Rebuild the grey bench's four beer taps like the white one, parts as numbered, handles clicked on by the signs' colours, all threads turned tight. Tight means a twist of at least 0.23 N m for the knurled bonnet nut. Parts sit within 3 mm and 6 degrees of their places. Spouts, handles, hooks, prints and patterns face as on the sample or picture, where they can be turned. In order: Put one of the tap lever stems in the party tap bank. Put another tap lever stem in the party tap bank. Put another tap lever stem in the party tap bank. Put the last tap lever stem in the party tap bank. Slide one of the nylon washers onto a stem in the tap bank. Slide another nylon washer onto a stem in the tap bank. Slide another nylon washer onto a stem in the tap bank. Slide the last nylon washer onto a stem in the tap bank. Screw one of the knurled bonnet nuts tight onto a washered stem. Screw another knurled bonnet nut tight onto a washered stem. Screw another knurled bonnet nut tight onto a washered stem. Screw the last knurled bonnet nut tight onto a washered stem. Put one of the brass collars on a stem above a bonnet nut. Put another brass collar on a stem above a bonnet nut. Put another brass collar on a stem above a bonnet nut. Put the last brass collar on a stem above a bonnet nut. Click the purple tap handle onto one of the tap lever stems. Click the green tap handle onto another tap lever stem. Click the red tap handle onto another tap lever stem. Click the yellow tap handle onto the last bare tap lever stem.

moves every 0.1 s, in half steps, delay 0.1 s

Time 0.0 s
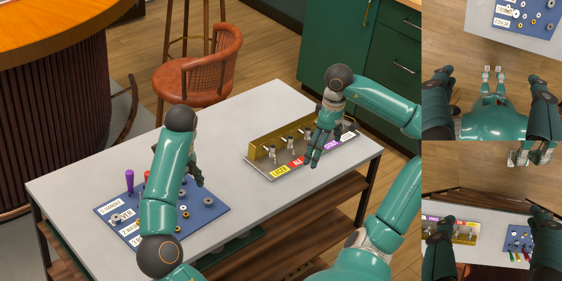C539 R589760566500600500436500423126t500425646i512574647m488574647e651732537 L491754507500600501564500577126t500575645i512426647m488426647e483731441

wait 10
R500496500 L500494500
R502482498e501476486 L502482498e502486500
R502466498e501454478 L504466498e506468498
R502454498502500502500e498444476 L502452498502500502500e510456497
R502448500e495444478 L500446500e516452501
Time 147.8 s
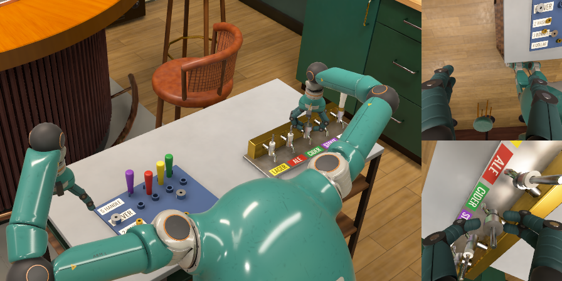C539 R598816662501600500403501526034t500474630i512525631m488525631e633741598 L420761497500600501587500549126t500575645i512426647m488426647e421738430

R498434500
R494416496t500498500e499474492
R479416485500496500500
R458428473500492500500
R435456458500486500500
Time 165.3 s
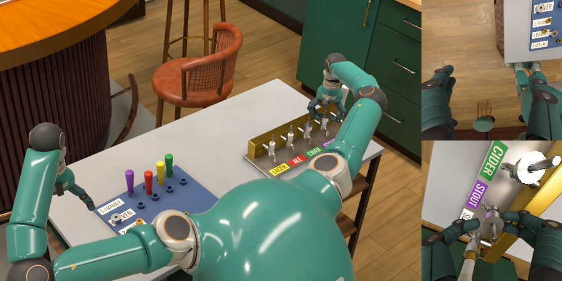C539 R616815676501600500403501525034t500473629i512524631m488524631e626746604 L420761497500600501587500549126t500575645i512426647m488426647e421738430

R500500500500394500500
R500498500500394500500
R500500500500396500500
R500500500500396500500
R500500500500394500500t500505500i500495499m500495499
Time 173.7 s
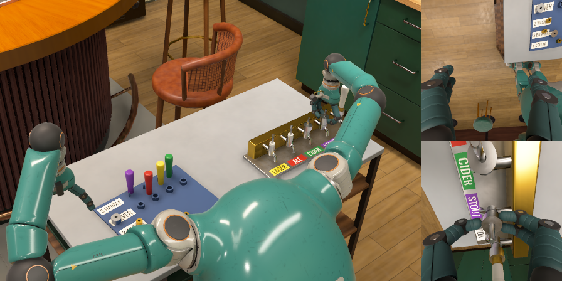C539 R616815677501600500444501583029t500475630i512520631m488521631e626745604 L420761497500600501587500549126t500575645i512426647m488426647e421738430

R500502500500408502500t500499500e500498502
R500500500500398500500i500502499m500501499
R498498500500394500500
R500502500498394500500t500501500
R500500500500394500500
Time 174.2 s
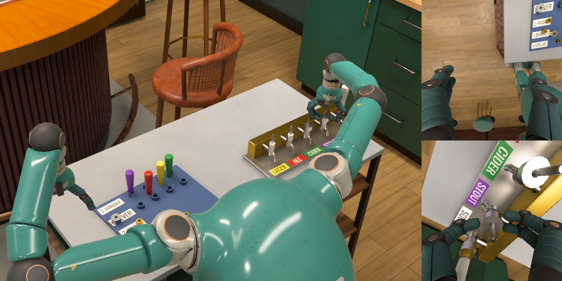C539 R616815677501600500401501515035t500473630i512525631m488525631e626745604 L420761497500600501587499549126t500575645i512426647m488426647e421738430

R500500500500394500500
R502500500500394500500
R500500500500394500500
R500500500500396500500t500504500i500496500m500496500
R500500500500394500500t500505500i500495500m500495500e500498500
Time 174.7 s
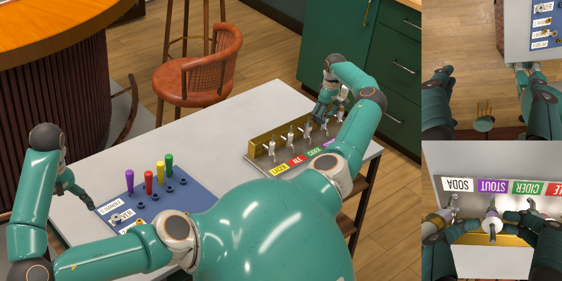C539 R616816677501600500434500425034t500474630i512525630m488525630e627747604 L420761497500600501587500549126t500575645i512426647m488426647e421738430

R500500500500398500500
R498500500500412500500t500498499i500495500m500495500
R498500500500432500500t500498499i500495500m500500501
R500500500500462500500m500501500
Rt500501500i500501500m500499500
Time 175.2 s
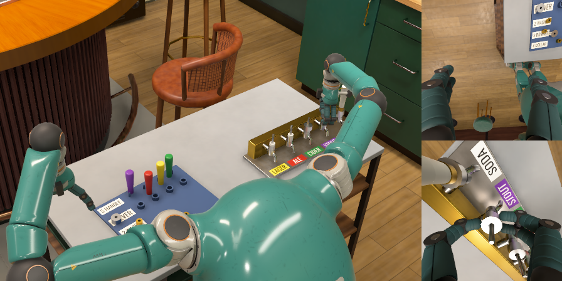C539 R616816677501600500516500401027t500475629i512518631m488520631e627747604 L420761497500600501587499550126t500575645i512426647m488426647e421738430

Rt500503499i500499499m500497499
R500500500500502500500
R500500500500514500500t500503499i500498499m500497499
R500500500500534500500t500503499i500498499m500497499
R500500500500566500500t500504499i500497499
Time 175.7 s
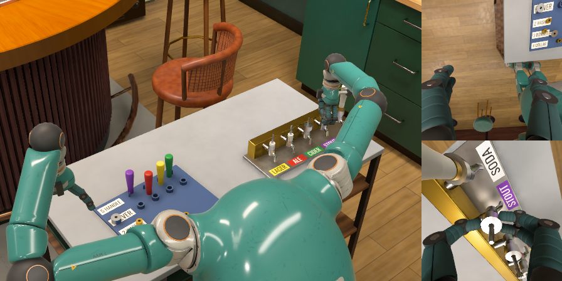C539 R616816677501600500510500401025t500476629i512518630m488519631e627747604 L420761497500600501587500549126t500575645i512426647m488426647e421738430

R500500500500592500500m500496498
R500498500500604500500t500504499
R500498500500606500500
R500500500500606500500e496490502
R500500500500608500500
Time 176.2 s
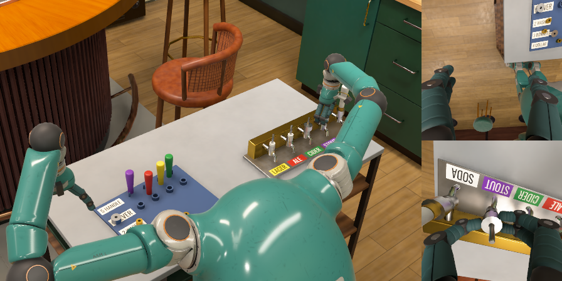C539 R616816676501600500430500429025t500477629i512518630m488519631e626746604 L420761497500600501587500549126t500575645i512426647m488426647e421738430

R500500502500608500500i500496499
R502500502500606500500
R502500502500606500500
R502500502500608500500t500504498m500495498
R502500500500608498500t500505498i500495498m500494498
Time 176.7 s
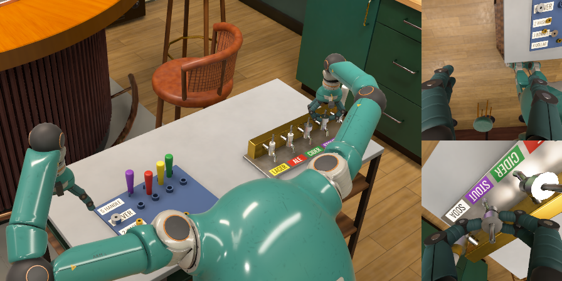C539 R615816676501600500402501521025t500477629i512519631m488519631e626746604 L420761496500600501587499549126t500575645i512426647m488426647e421738430

R502500500500604498500
R502500500500588500500
R504500500500568500500
R504500500500538500500
R504500500500514500500
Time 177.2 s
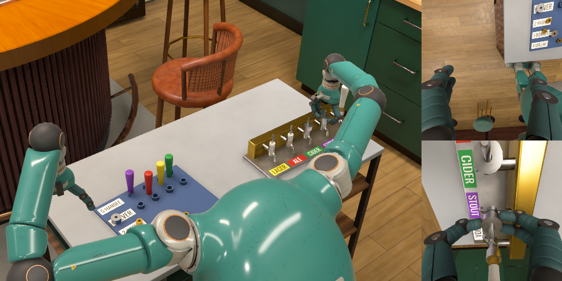C539 R615816677501600500447501585024t500477629i512518631m488519631e626745604 L420761497500600501587499549126t500575645i512426647m488426647e421738430

hold
hold
R504498500500498500500t500504498i500496498m500496498
Rt500501500i500499500m500499500
R504500500500496500500t500499500i500501500m500501500
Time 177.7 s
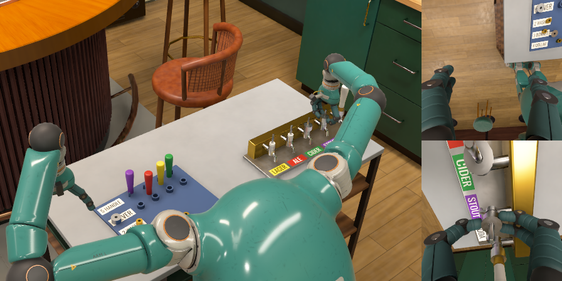C539 R615816677501600500449500586025t500477629i512518631m488519631e626745604 L420761497500600501587499549126t500575645i512426647m488426647e421738430

R504500500500494500500t500498500i500502500m500502500
R502500500500482498500t500496500i500504500m500503500
R500500500500464500500t500495500i500504500m500504500
R500502500500434500500t500498500e500496500
R500502500500408500500i500503500m500503500
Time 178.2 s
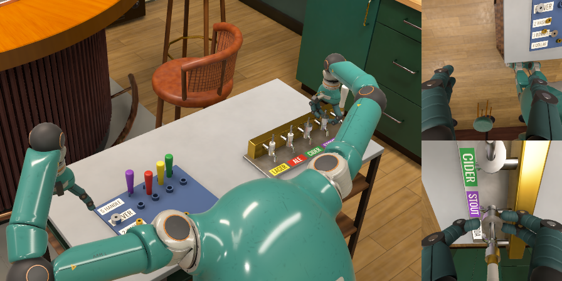C539 R616816677501600500432501574033t500473630i512523631m488523631e626745604 L420761497500600501587500549126t500575645i512426647m488426647e421738430

R498500500500396500500
R500500500498396500500t500501500m500501499
R500498500498394500500
R500500500500394500500
R500500500500394500500
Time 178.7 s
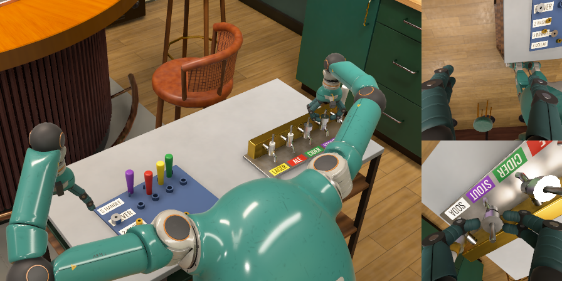C539 R616816677501600500401501485034t500474629i512525631m488525631e626746604 L420761497500600501587500549126t500575645i512426647m488426647e421738430

R500500500500394500500
R500500500500396500500
R500500500500394500500t500505500i500495499m500496500e500496500
R500500500500394500500m500495500
R500500500500398500500t500505500i500495500m500495500
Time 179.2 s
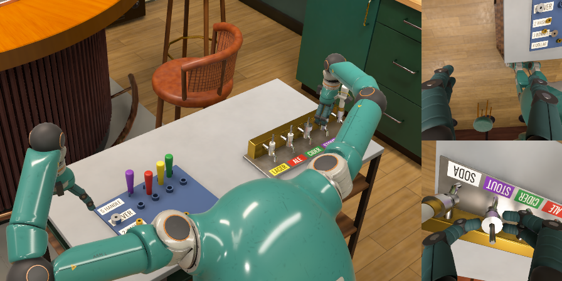C539 R616816677501600500459500409030t500476629i512523631m488523630e626747604 L420761497500600501587500549126t500575645i512426647m488426647e421738430

R500500500500412500500t500498500i500495500m500495500
R498500500500432500500i500495500m500501500
R498500498500462500500i500495500m500501500
R500500500t500501500i500499500m500499500
Rt500504499i500499499m500496499
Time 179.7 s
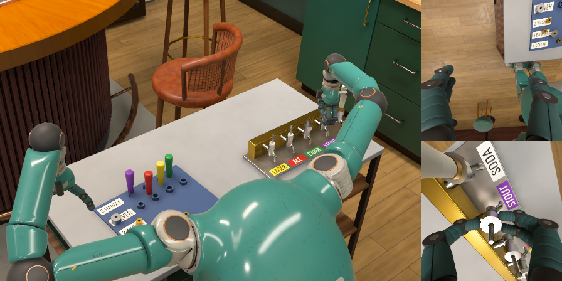C539 R616816676501600500518500402027t500475630i512517631m488521631e627747603 L420761496500600501587499549126t500575645i512426647m488426647e421738430

R500500502500502500500m500497499
R500500500500516500500i500498498m500497499
R500500500500534500500t500504499i500497499m500497499
R500500500500564500500m500496499
R498500500500592500500t500504498i500497499
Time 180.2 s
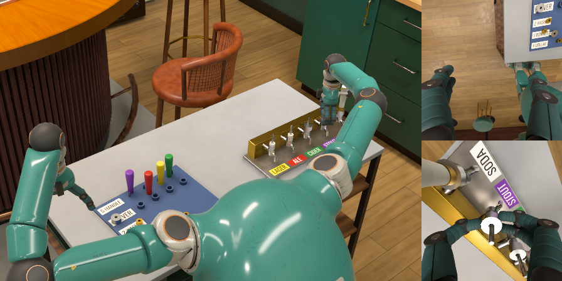C539 R616816677501600500491500400025t500477630i512518631m488519631e627747604 L420761497500600501587500549126t500575645i512426647m488426647e421738430

R498500500500604500500
R500500500500606500500
R500500502500606500500e496490498
R500500502500608500500
R500500502500608500500i500496498
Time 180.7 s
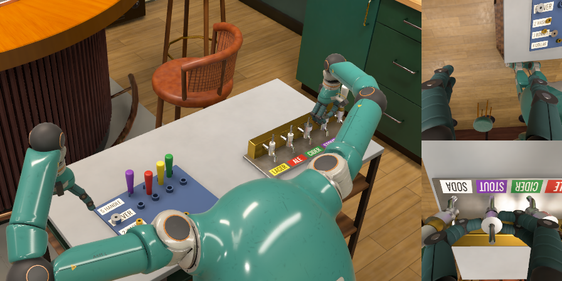C539 R616816676501600500417500444024t500477629i512518631m488519631e626746604 L420760496500600501587499549126t500575645i512426647m488426647e421738430

R500500502500606498500t500504498i500495498m500495498
R502500502500608498500t500505498
R502500502502608500500m500494498
R502500502502606500500
R504500502500604500500
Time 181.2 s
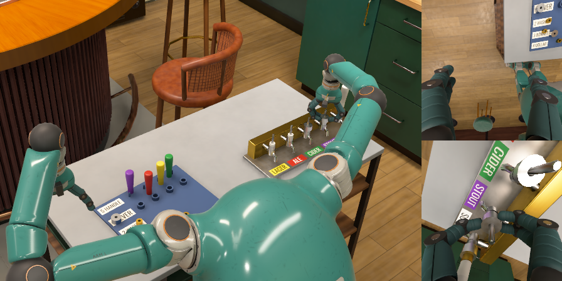C539 R615816676501600500408501540024t500477630i512518631m488519631e626746604 L420761496500600501587499549126t500575645i512426647m488426647e421738430

R504500502500590500500
R504498502500570500500
R504498500500540500500
hold
hold
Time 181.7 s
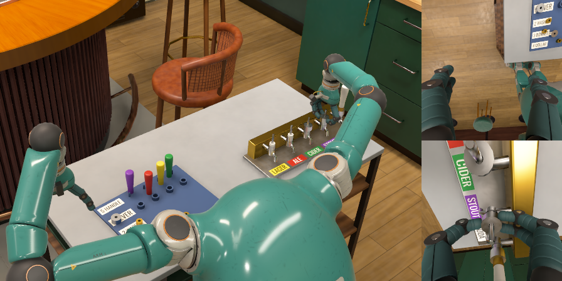C539 R615816677501600500449500586024t500477630i512517631m488519631e626745604 L420761497500600501587500549126t500575645i512426647m488426647e421738430

hold
Rt500503499i500498499m500497499
R504500500500498498500t500499500i500499500m500499500
R504500500500496498500t500498500i500502500m500502500
R504500500498494500500t500497500i500503500m500503500
R504500500498482500500t500496500i500504500m500504500
R502502500500464500500i500506500m500505500
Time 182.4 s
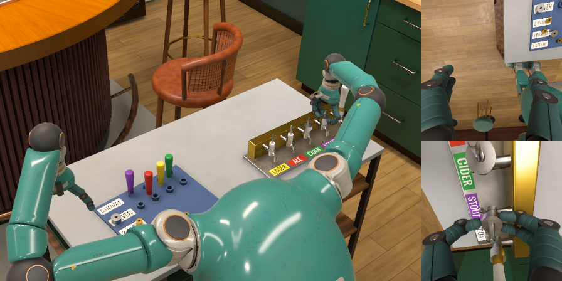C539 R616816677501600500446501584029t500475630i512520631m488521631e626745604 L420761497500600501587499549126t500575645i512426647m488426647e421738430

R500502500500436500500t500499499i500506499e500496500
R500500500500408500500i500504499m500502499
R500498500500396500500t500501500i500501500
R502500500500396500500
R500500500498396500500
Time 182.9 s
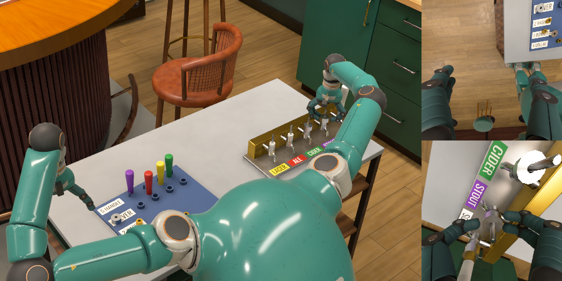C539 R616816677501600500403501525035t500473629i512526631m488525631e626745604 L420761497500600501587500549126t500575645i512426647m488426647e421738430

R500500500500394500500
R498500500500394500500
R500500500500394500500
R500500500500394500500e500498500
R500500500500394500500t500505500i500495500m500496500
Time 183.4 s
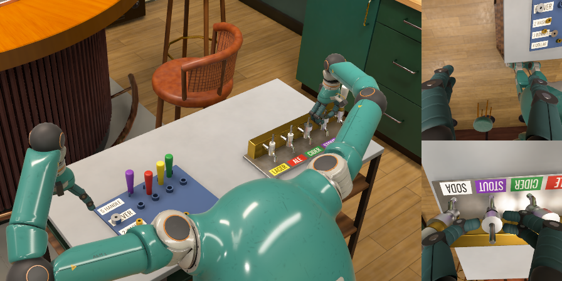C539 R616816677501600500426501432035t500473630i512525631m488525631e627747604 L420761497500600501587499549126t500575645i512426647m488426647e421738430

R498500500500394500500m500495500
R500502500500398500500t500505500i500495500m500495500
R500500500500412500500t500498500i500495500m500495500
R498500500500432500500i500495500m500498500
R500500498500462498500i500495500m500501500
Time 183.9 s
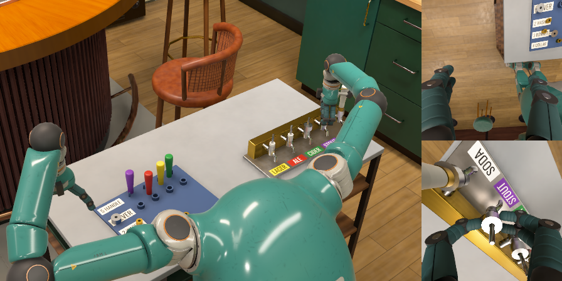C539 R616816677501600500513500401027t500475630i512519631m488519631e627748604 L420761497500600501587500549126t500575645i512426647m488426647e421738430

Rt500502499i500499499m500499499
Rt500505498i500498498m500497499
R500500502500502500500t500504498i500499498m500497499
R500500502500514500500
R500498500500534500500t500502499i500498499
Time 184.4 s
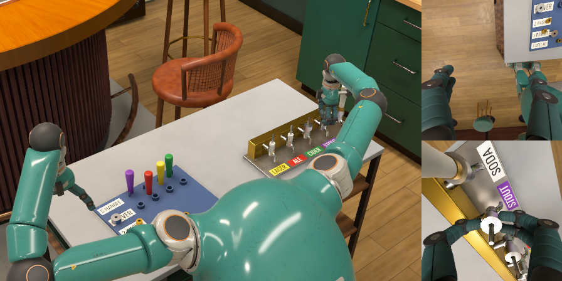C539 R616816677502600500517500401025t500477629i512518631m488519630e627748604 L420761497500600501587500549126t500575645i512426647m488426647e421738430

R500498500500566500500t500503499i500497499m500497499
R500500500500592500500
R500500500500604500500t500504499i500496499m500495498e496492500
R500500500502608500500
R500500502502606500500
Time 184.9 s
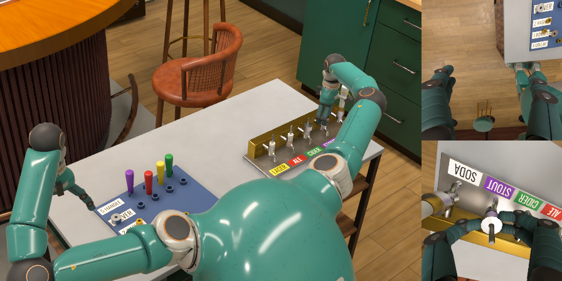C539 R616816676501600500437501422024t500477629i512518631m488519631e626746604 L420761496500600501587499549126t500575645i512426647m488426647e421738430

R500500502500606500500
R502500502500608500500t500505498i500495498
R502500502500608500500m500494497
R502500502502606500500
R502500502502606500500
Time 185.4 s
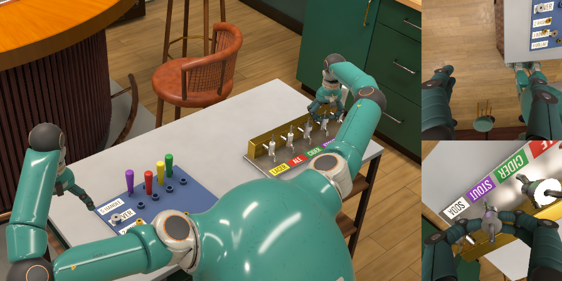C539 R615816676501600500401501511024t500477629i512518631m488519631e626746604 L420761496500600501587499549126t500575645i512426647m488426647e421738430

R502500502500608500500e496492500
R504500502500604500500
R504500502500588500500
R504500500500568500500
R504498500500540500500
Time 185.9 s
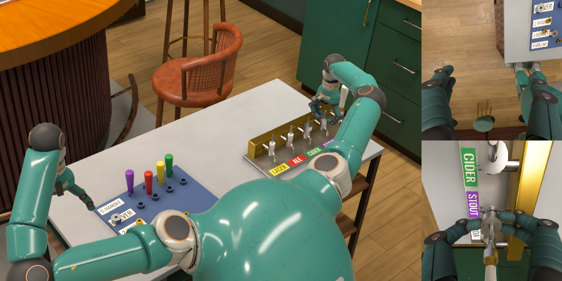C539 R615816677501600500444500583024t500477629i512518631m488519631e626745604 L420761497500600501587499550126t500575645i512426647m488426647e421738430

hold
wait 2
Rt500502499i500497499m500497498
R504500500500498498500t500499500i500499500m500499500
Rt500498500i500502500m500502500
R504500500500494500500t500497500i500503500m500503500
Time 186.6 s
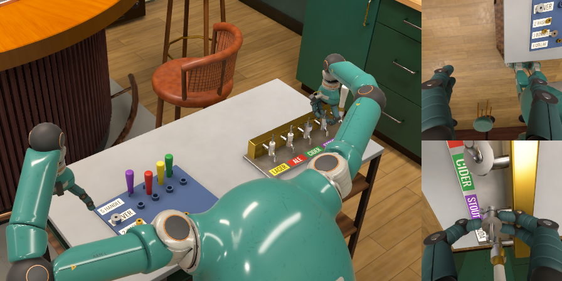C539 R615816677501600500449501586026t500476629i512518631m488520631e626745604 L420761497500600501587499549126t500575645i512426647m488426647e421738430

R504500500500482500500t500496500i500504500m500504500
R502500500500464500500t500497500i500504500m500504500
R500500500500434500500
R500500500500408500500
R498500500498398500500t500501500i500502499
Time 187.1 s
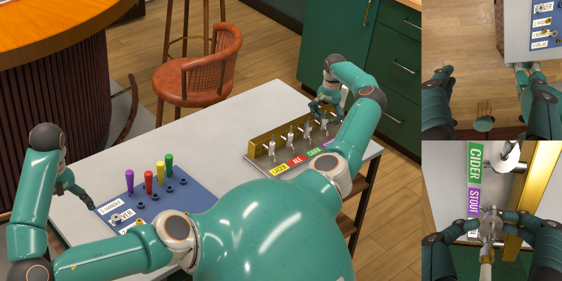C539 R616816677501600500420501560034t500473629i512523631m488524631e626745604 L420761497500600501587500549126t500575645i512426647m488426647e421738430

R498500500498396500500
R500502500500394500500e500498500
R502500500500394500500
R500498500500394500500
R500502498500394500500
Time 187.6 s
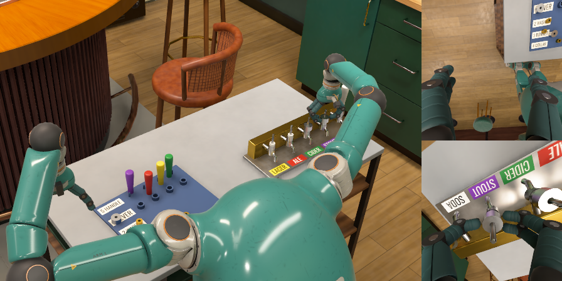C539 R616816677501600500410501457034t500474629i512525630m488525631e626746604 L420761497500600501587499549126t500575645i512426647m488426647e421738430

R500500500500394500500
R500500500500394500500t500505500i500496500m500496500
R498500500500394500500t500506500i500495500m500495500
R500500500500398500500m500495500
R500500500500412500500t500498500i500495500m500495500
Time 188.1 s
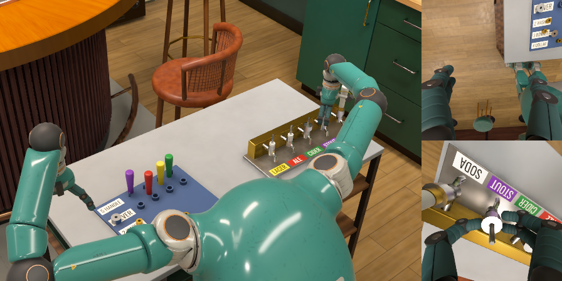C539 R616816677501600500486500401027t500477630i512521630m488521631e627747604 L420761497500600501587500549126t500575645i512426647m488426647e421738430

R498500500500432500500i500495501m500500499
R500500498500462500500i500495500
R500500500t500501499i500500499m500499499
Rt500504498i500499498m500496499
R500500500500502500500
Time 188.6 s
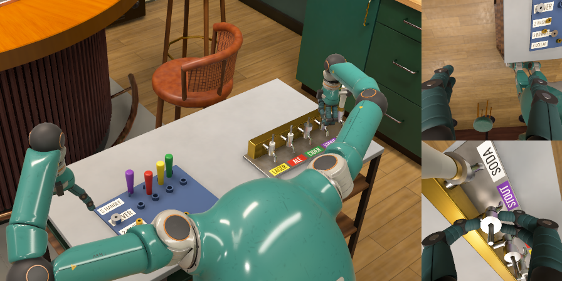C539 R616816676501600500518500402027t500475629i512518631m488520630e627748603 L420761496500600501587500549126t500575645i512426647m488426647e421738430

R500500500500516500500t500503499
R500500500500534500500e496492502
R500500500500564500500t500503499i500498499
R500500500500592500500i500498500
R500500500500604500500t500504499m500496499
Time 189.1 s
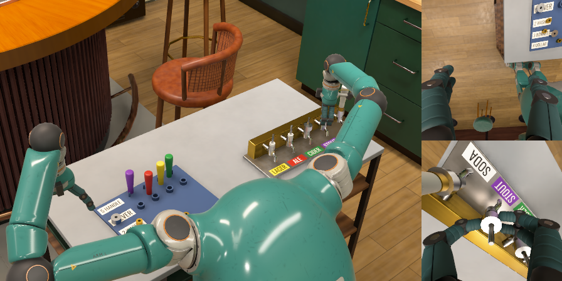C539 R616816676501600500482500402025t500477629i512518630m488519630e627747604 L420761497500600501587500549126t500575645i512426647m488426647e421738430

R500500500500606500500
R500500502500606500500
R500500502500608500500i500497499
R502500500500608500500m500495498
R502500500500606500500t500504499
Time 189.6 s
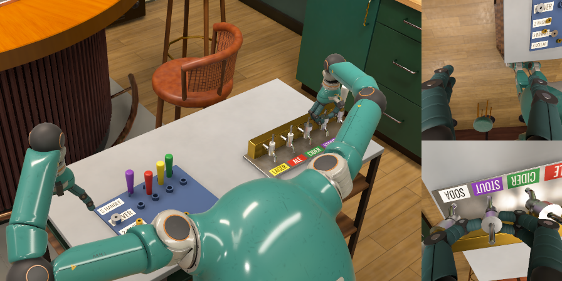C539 R615816676501600500407501462025t500477629i512518630m488519631e626747604 L420761496500600501587499549126t500575645i512426647m488426647e421738430

R502500500500606500500m500494497e498490500
R502500500500606500500t500505498i500496499
R502500500500608500500
R502500500500604500500
R502500500500588498500
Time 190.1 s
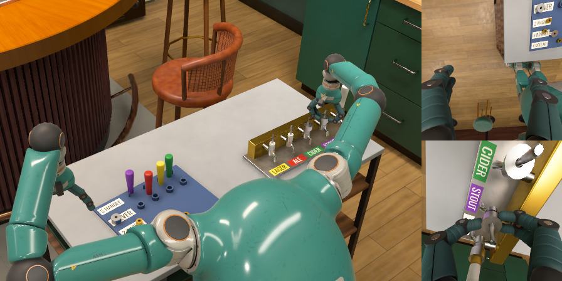C539 R615816677501600500424501565024t500478629i512518631m488519631e626745604 L420761497500600501587500549126t500575645i512426647m488426647e421738430

R502500500500568498500
R502500500500540500500
hold
Rt500503499i500497499
Rt500504499i500496499
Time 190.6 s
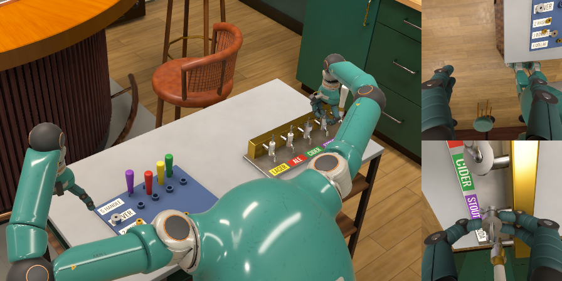C539 R615816677501600500449501586024t500477630i512518631m488519631e626745604 L420761497500600501587499549126t500575645i512426647m488426647e421738430

Rt500503499i500497499m500495498
Rt500501499i500499499m500498499
R502500500500498500500t500499500i500501500m500501500
Rt500498500i500502500m500502500
R502500500500494500500t500497500i500504500m500504500
R502500500500482500500t500496500i500504500m500504500
R500500500500466500500t500497500i500504500
R498500500500436500500i500502500
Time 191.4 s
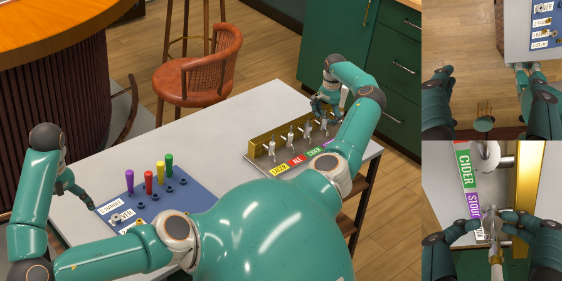C539 R616816677501600500441501580032t500474629i512523631m488523631e626745604 L420761497500600501587500549126t500575645i512426647m488426647e421738430

R498500500500408500500t500501500i500502500m500502500
R500500500500396500500t500501500
R500500500500394500500
R500500500500394500500e500496500
R500500500500394500500
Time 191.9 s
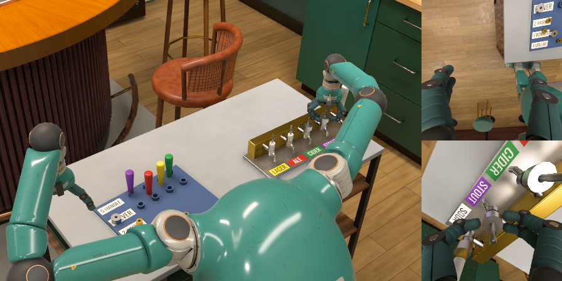C539 R616816677501600500400501495034t500474629i512525631m488525631e626746604 L420761497500600501587500549126t500575645i512426647m488426647e421738430

R500500500500396500500
R500500500498394500500
R500500500500394498500
R498500500500394500500t500505500i500496500m500495500
R500500500500394500500i500495500
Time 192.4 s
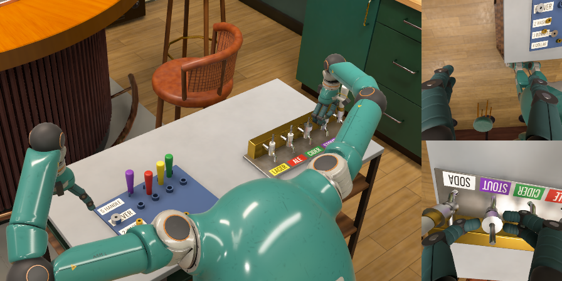C539 R616816677501600500450500414033t500475629i512524631m488525631e627747604 L420761497500600501587499549126t500575645i512426647m488426647e421738430

R500502500500398500500t500505500i500495500m500494500
R500500500500412500500t500498500i500495500m500494500
R498500498500432500500i500495500m500497500
R498500498500462500500i500495500m500500499
Rt500502499i500499499m500499499
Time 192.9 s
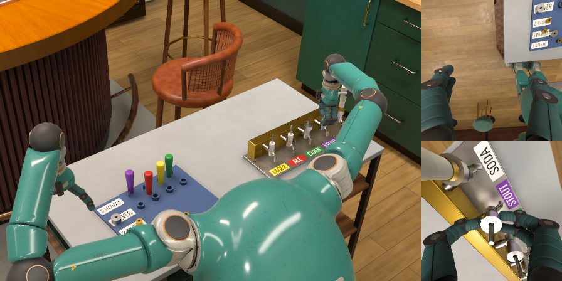C539 R615816676501600500516500401027t500475630i512518631m488519631e627748604 L420761497500600501587499549126t500575645i512426647m488426647e421738430

Rt500505498i500499498m500498498
R500500502500502500500m500497499
R500500500500516500500t500503499i500499499
R500498500500534500500i500498499
R502498500500564500500t500503499i500497499m500496499e496490502
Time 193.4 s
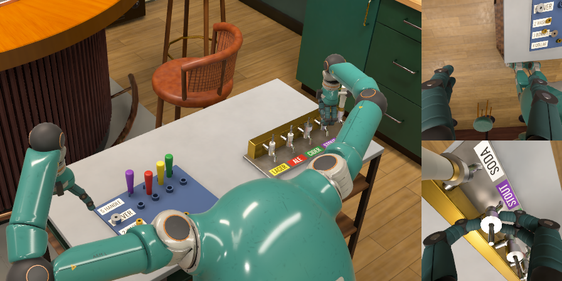C539 R615816676501600500510500401025t500477629i512519630m488519631e627748604 L420761497500600501587500549126t500575645i512426647m488426647e421738430

R502500500500590500500
R500500500500600500500t500504499i500496499m500495499
R502500500500602500500t500505498m500495498
R502500500500604500500m500495498
R502500500500604500500
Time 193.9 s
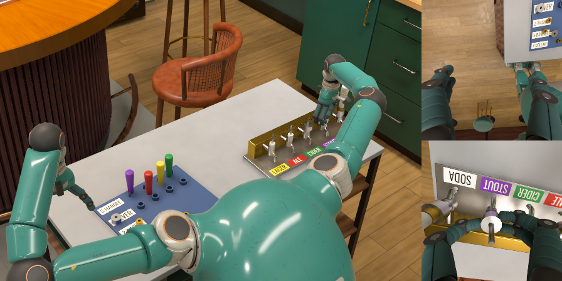C539 R615816676501600500432500427025t500477629i512518631m488519631e626747604 L420761497500600501587499549126t500575645i512426647m488426647e421738430

R502500500500604500500t500506498i500496498m500494497
R502500500500604498500
R500500502502602498500t500505498m500493497
R500500504502600500500
R502498506502588500500e494492504
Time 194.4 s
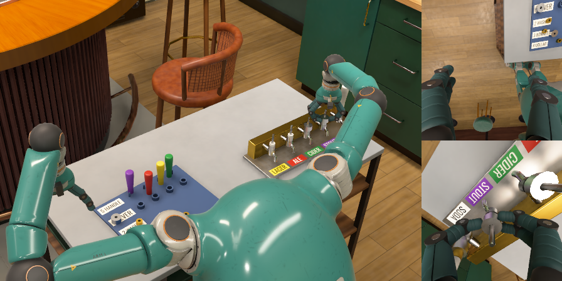C539 R615816676501600500401502515024t500478629i512517630m488520631e626746604 L420761496500600501587499549126t500575645i512426647m488426647e421738430

R504500506500568500500
R504498508502538500500
R506498508502516500500i500500499m500491496
hold
hold
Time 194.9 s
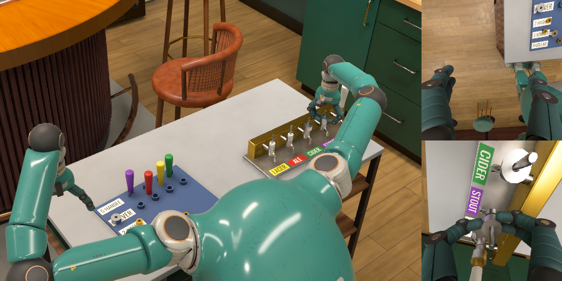C539 R615816675501600499415501553022t500478629i512514630m488520631e626745604 L420761496500600501587499549126t500575645i512426647m488426647e421738430

R509498509502526500500t500506498i500500499m500489495
R509498509502552500500t500512494i500495497m500484492
R509498509502564500500t500518489i500489493m500481490
R511498509502560500500
R513496509502540500500t500519489i500489493m500479490
